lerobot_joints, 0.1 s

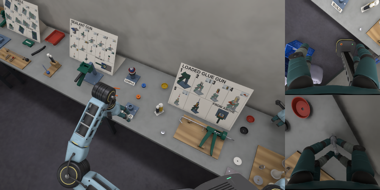R joints 79 69 -93 52 95 -77 52, 467 -602 72, 0 0 -100, 34 -94 0, 9, tips 19 -10 130, 19 15 131, -19 8 130, -19 -3 130. L joints 107 58 -79 90 -80 115 -55, 472 317 352, 0 0 -100, 0 -100 0, 112, tips 19 66 131, 19 -66 131, -19 -66 131, -19 66 131. Torso joints 655. Base. Camera 82 182 1180, 51 -1 -86, -9 -99 -5
{"right_j1.pos": 79.2, "right_j2.pos": 69.3, "right_j3.pos": -93.0, "right_j4.pos": 51.7, "right_j5.pos": 95.0, "right_j6.pos": -77.2, "right_j7.pos": 52.1, "right_grip.pos": 8, "right_thumb_x.pos": 18.6, "right_thumb_y.pos": -9.9, "right_thumb_z.pos": 130.5, "right_index_x.pos": 18.6, "right_index_y.pos": 15.3, "right_index_z.pos": 130.7, "right_middle_x.pos": -18.6, "right_middle_y.pos": 7.8, "right_middle_z.pos": 129.7, "right_ring_x.pos": -18.6, "right_ring_y.pos": -3.4, "right_ring_z.pos": 129.9, "left_j1.pos": 107.1, "left_j2.pos": 57.8, "left_j3.pos": -78.9, "left_j4.pos": 90.0, "left_j5.pos": -80.0, "left_j6.pos": 115.4, "left_j7.pos": -54.6, "left_grip.pos": 100, "left_thumb_x.pos": 18.6, "left_thumb_y.pos": 66.1, "left_thumb_z.pos": 131.0, "left_index_x.pos": 18.6, "left_index_y.pos": -66.1, "left_index_z.pos": 131.0, "left_middle_x.pos": -18.6, "left_middle_y.pos": -66.1, "left_middle_z.pos": 131.0, "left_ring_x.pos": -18.6, "left_ring_y.pos": 66.1, "left_ring_z.pos": 131.0, "t1.pos": 655.1, "forward.pos": 0.0, "left.pos": 0.0, "turn_left.pos": 0.0}

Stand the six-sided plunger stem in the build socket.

{"right_j1.pos": 85.2, "right_j2.pos": 75.9, "right_j3.pos": -90.8, "right_j4.pos": 66.9, "right_j5.pos": 90.9, "right_j6.pos": -84.5, "right_j7.pos": 58.3, "right_grip.pos": 0, "right_thumb_x.pos": 18.6, "right_thumb_y.pos": -0.9, "right_thumb_z.pos": 126.5, "right_index_x.pos": 18.6, "right_index_y.pos": -0.1, "right_index_z.pos": 124.5, "right_middle_x.pos": -18.6, "right_middle_y.pos": -5.2, "right_middle_z.pos": 123.7, "right_ring_x.pos": -18.6, "right_ring_y.pos": 9.1, "right_ring_z.pos": 123.4, "left_j1.pos": 107.1, "left_j2.pos": 57.9, "left_j3.pos": -78.8, "left_j4.pos": 90.1, "left_j5.pos": -80.0, "left_j6.pos": 115.3, "left_j7.pos": -54.6, "left_grip.pos": 100, "left_thumb_x.pos": 18.6, "left_thumb_y.pos": 66.1, "left_thumb_z.pos": 131.0, "left_index_x.pos": 18.6, "left_index_y.pos": -66.1, "left_index_z.pos": 131.0, "left_middle_x.pos": -18.6, "left_middle_y.pos": -66.1, "left_middle_z.pos": 131.0, "left_ring_x.pos": -18.6, "left_ring_y.pos": 66.1, "left_ring_z.pos": 131.0, "t1.pos": 655.2, "forward.pos": 0.1, "left.pos": -0.2, "turn_left.pos": 0.0}
